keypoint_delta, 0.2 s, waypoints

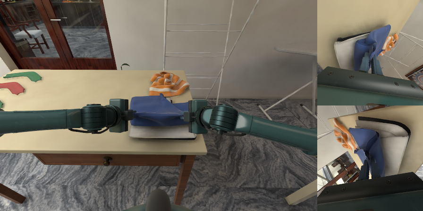R 102 397 409, -33 63 70, 0 75 -67, 8. L -105 396 414, 32 62 71, 1 -75 66, 9. Base. Head 0 40. Camera 650, 0 64 76, 100 0 0

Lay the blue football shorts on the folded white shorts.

R500518485501503497501496503 L499518485501504497501497503 B500500500 E500500
